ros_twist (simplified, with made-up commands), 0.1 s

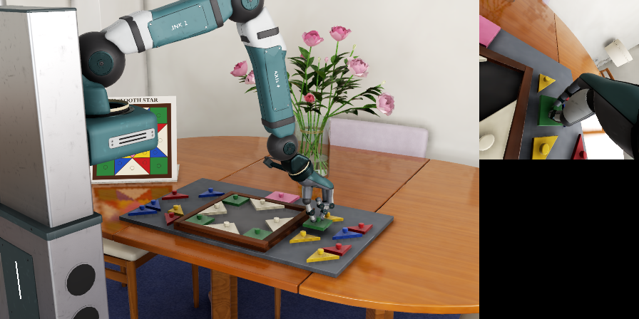R 555 -212 755, -3 -5 -100, 94 -34 -1, 3, tips 15 33 124, 16 59 125, 7 44 71. Base. Camera -628 -1034 1338, 70 65 -29, 68 -73 -1

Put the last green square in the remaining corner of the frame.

twist: {linear: {x: 0.034, y: 0.174, z: 0.136}, angular: {x: 0.21, y: -0.02, z: -0.01}}
gripper: {position: 0.000}
thumb: {thumb_x: 0.000, thumb_y: 0.000, thumb_z: 0.000}
index: {index_x: 0.000, index_y: 0.000, index_z: 0.000}
middle: {middle_x: 0.000, middle_y: 0.000, middle_z: 0.000}
cmd_vel: {linear: {x: 0.000, y: 0.000}, angular: {z: 0.00}}
